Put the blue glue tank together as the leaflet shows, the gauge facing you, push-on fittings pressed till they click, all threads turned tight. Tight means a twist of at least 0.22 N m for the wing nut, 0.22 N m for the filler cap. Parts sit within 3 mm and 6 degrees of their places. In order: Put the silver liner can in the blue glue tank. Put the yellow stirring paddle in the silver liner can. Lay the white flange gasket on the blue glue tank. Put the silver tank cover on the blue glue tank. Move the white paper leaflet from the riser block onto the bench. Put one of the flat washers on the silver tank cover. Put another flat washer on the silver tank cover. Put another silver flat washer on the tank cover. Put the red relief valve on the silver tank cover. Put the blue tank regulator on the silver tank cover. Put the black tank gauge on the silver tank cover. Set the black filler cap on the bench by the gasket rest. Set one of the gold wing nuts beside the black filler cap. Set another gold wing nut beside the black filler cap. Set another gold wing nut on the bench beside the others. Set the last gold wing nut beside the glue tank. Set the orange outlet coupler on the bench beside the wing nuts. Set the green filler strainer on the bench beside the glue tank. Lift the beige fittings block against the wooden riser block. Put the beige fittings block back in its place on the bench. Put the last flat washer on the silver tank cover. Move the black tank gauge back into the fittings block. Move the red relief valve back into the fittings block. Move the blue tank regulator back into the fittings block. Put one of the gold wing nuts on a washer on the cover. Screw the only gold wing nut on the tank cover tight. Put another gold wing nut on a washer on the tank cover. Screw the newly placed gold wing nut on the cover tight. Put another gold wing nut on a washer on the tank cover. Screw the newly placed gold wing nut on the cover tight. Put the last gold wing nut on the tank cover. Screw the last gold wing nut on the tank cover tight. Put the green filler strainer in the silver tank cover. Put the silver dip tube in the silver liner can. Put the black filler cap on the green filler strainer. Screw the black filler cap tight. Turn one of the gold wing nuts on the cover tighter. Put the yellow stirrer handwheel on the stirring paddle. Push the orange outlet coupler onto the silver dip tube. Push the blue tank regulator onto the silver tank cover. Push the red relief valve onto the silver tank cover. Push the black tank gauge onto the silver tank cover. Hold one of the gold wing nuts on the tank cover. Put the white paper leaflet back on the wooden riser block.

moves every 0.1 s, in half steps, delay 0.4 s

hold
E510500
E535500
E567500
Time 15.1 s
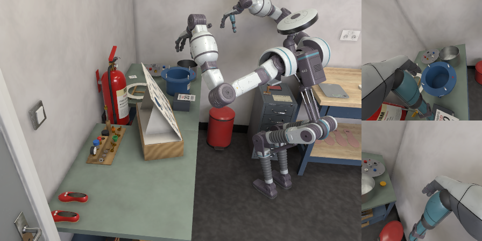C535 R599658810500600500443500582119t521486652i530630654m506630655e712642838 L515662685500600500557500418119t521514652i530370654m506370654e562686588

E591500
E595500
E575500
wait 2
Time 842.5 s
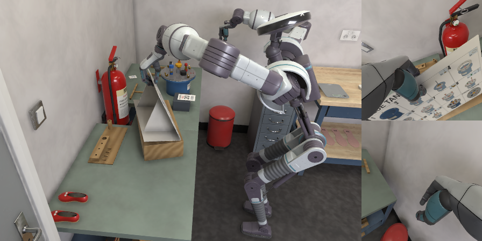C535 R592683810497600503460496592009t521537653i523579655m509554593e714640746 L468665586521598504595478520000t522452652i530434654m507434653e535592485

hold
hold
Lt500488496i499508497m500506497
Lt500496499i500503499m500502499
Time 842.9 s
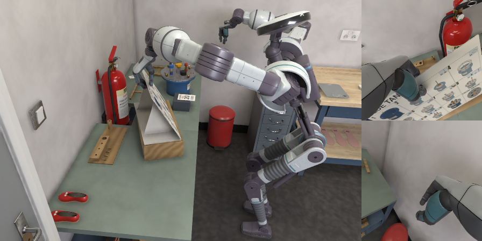C535 R592683810497600503460496592009t521537653i523579655m509554593e714640746 L463668585531595506593469520000t522452652i530434654m507434653e532596487

Lt500501500i500499500m500499500
hold
Lt500501500i500499500
Lt500501500m500500499
L500500500t500503500i500498500m500497500
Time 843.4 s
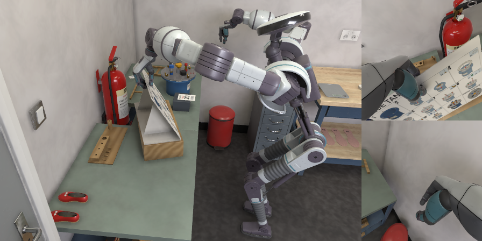C535 R592683810497600503460496592009t521537653i523579655m509554593e714640746 L463668585530595506593469520000t522453653i530433654m506433654e532596487

Lt500508500i500492500m500492500
Lt500510500i500486499m500486500
Lt500512500i500485499m500486500
Lt500512500i500488500m500488501
Li500492501m499492501
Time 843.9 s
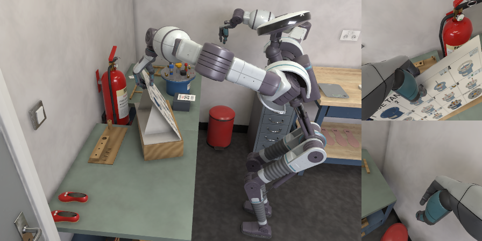C535 R592683810497600503460496592009t521537653i523579655m509554593e714640746 L463668585530595506593469520005t522455653i530430655m506430654e532596487

hold
hold
L499498499
L490482499
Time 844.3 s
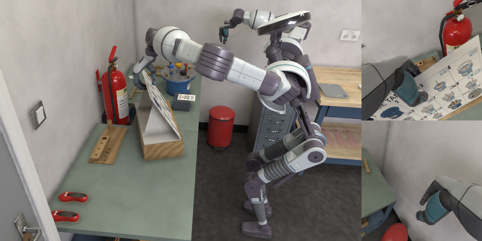C535 R592683810497600503460496592009t521537653i523579655m509554593e714640746 L463668585530595506593469520034t522469653i530414654m506415654e532596487

L479462497
L468442493
L461432492
L458426493
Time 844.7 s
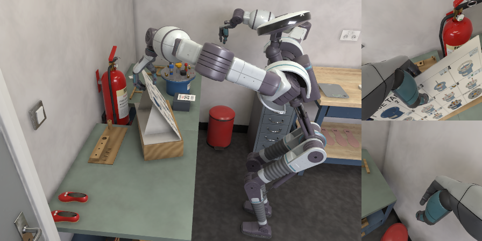C535 R592683810497600503460496592009t521537653i523579655m509554593e714640746 L463668585530595506593469520040t522472653i530412655m505412655e532596487

L460428491
L467442492e497490516
L476458494
L486478498
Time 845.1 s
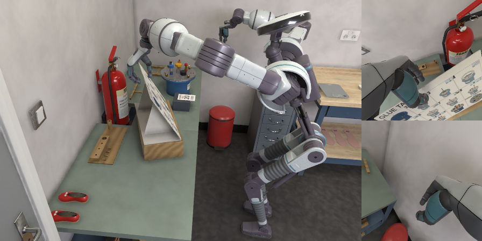C535 R592683810497600503460496592009t521537653i523579655m509554593e714640746 L456656584530595506593469520040t522472653i530411655m505412655e532593489

hold
hold
hold
hold
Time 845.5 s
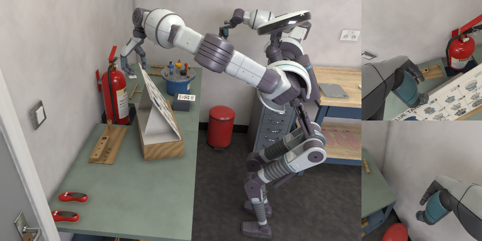C535 R592683810497600503460496592009t521537653i523579655m509554593e714640746 L450645582530595506593469520040t522472653i530411655m505412655e532590493

hold
hold
hold
hold
